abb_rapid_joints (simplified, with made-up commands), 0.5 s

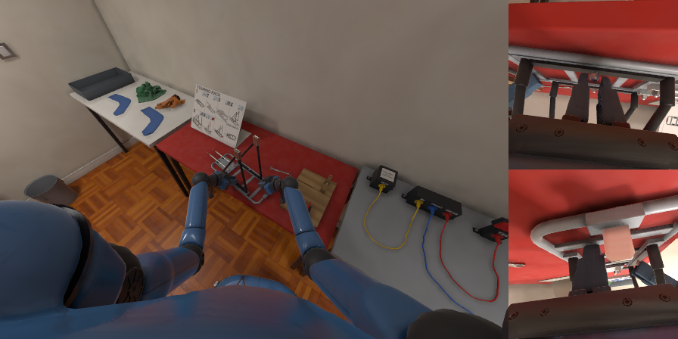R joints -18 19 71 32 -57 -49, 615 59 24, 38 59 -71, -84 55 0, 0. L joints 14 10 84 41 -68 -61, 611 209 37, 56 -48 -67, 65 76 0, 16. Torso joints 645. Base. Camera 102 12 805, 61 10 -78, 17 -99 0
T_ROB_R: MoveAbsJ [-17.6,19.4,70.6,32.1,-57.2,-48.9], v10, fine, tool0;
T_ROB_R: g_MoveTo 0.0;
T_ROB_L: MoveAbsJ [14.0,10.1,84.5,40.6,-68.1,-61.2], v10, fine, tool0;
T_ROB_L: g_MoveTo 15.8;
Set_torso [645.0];
Set_base [0.0,0.0,0.0];

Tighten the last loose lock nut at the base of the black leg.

T_ROB_R: MoveAbsJ [-17.7,19.9,69.0,32.0,-56.5,-49.1], v20, fine, tool0;
T_ROB_R: g_MoveTo 0.4;
T_ROB_L: MoveAbsJ [-0.1,1.7,94.5,1.7,-48.4,-2.0], v400, fine, tool0;
Set_base [0.1,0.1,0.0];
